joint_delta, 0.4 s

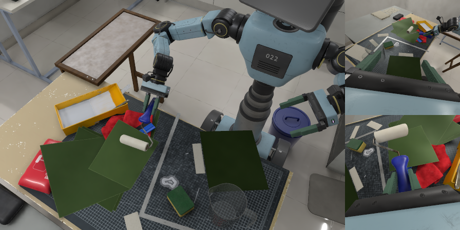R joints -1 64 1 129 -133 64 32, 449 -364 863, 72 9 -69, 12 -99 -1, 30. L joints 48 42 -11 135 -97 85 4, 388 140 1079, 48 -73 -49, -86 -49 -11, 110. Torso joints 179. Camera 1006 83 1762, -52 -31 -80, -51 86 0

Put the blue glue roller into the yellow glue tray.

R428509614414486512534470 L501500500500500500500500
